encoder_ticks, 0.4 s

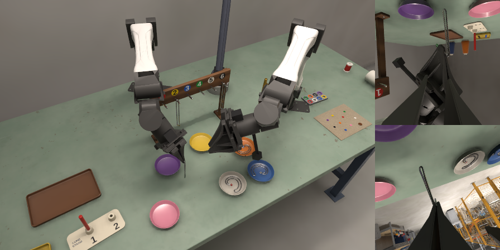R joints 19 29 78 36 60 -14, 508 -63 116, 32 64 -69, -74 63 24, 1. L joints 20 18 95 15 37 -45, 485 24 166, 18 -91 -37, 97 11 22, 28. Camera 989 42 789, -68 -12 -73, -18 98 0
2266,2377,2934,2463,2728,1887,1,2273,2258,3124,2217,2474,1532,28

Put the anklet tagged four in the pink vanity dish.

2235,2379,2884,2438,2795,1864,0,2291,2225,3179,2328,2366,1525,28
